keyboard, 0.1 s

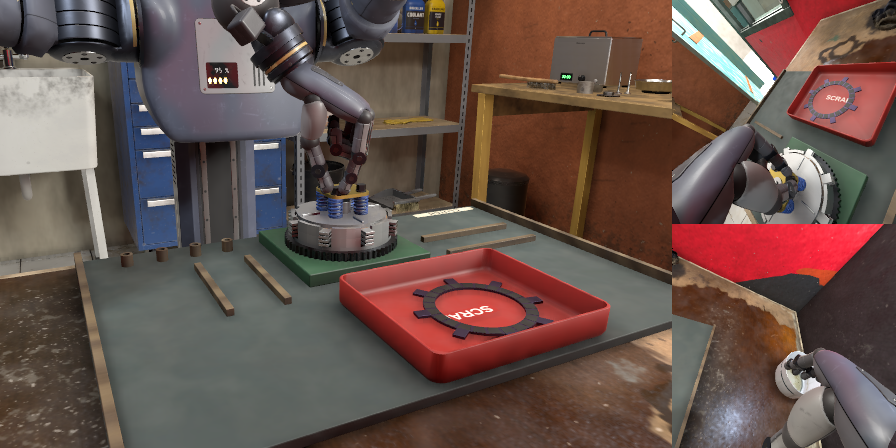R -342 -29 506, 0 100 0, 1 0 -100, 96, tips 15 -12 123, 21 106 124, 4 106 125, -13 107 122, -28 104 102. L 4 160 647, 0 100 0, -100 0 4, 0, tips 15 -35 124, 16 -55 126, 6 -44 64, -10 -41 57, -21 -41 52. Camera 268, 1 31 95, 100 -2 0

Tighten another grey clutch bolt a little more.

L> a1 r1 e1 middle 0 -1 0 ring -1 -1 -1
